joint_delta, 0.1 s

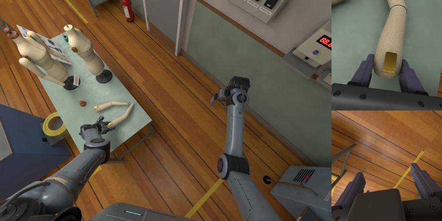R joints 30 1 1 72 0 -101 -2, 596 -259 339, 0 0 -100, 0 -100 0, 94. L joints 28 4 95 44 5 -64 52, 384 484 59, 44 -29 -85, -55 -84 0, 50. Torso joints 693. Base. Camera 215 10 1050, 36 7 -93, 19 -98 0

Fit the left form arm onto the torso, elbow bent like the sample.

L529473535589478397486499
